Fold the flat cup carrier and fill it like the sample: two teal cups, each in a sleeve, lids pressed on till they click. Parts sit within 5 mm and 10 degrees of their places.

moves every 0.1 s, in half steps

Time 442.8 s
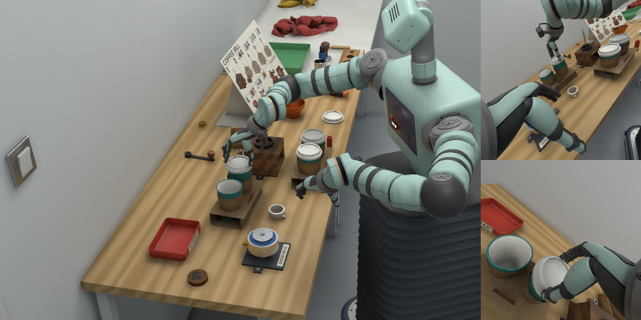C532 R481756657495599489407500537065t513504605i517582606m504582605e523732723 L534752598518594529584500446081t512511603i518411604m503410605e589694515

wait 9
R503496501
hold
hold
hold
hold
hold
hold
Ri500495501m500493500
hold
hold
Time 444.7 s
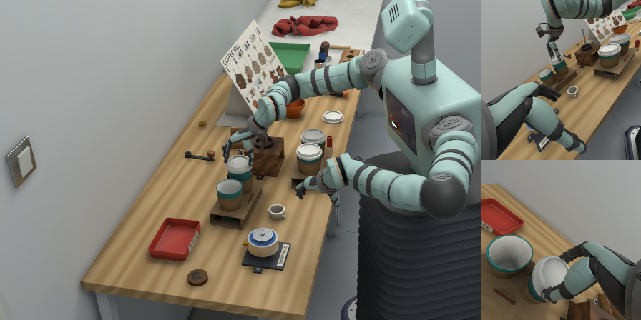C532 R481756656495599489407500537065t513504605i518582606m503582605e523731723 L534752598518594529584500446081t512511603i518411604m503410605e589694515

hold
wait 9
Rt499513499
hold
hold
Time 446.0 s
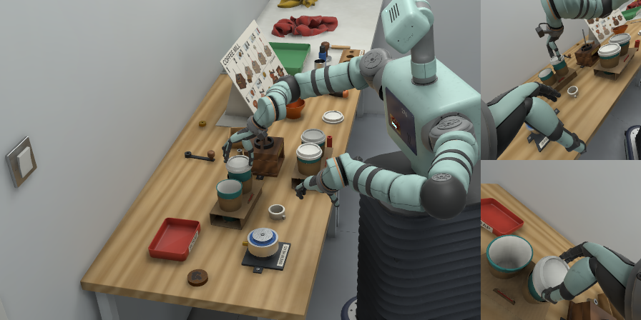C532 R481756656495599489407500537065t513505605i518582606m503582605e523732723 L534752598518594529584500446081t512511603i518411604m503410605e589694515

hold
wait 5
Rt501513500i499494501
hold
hold
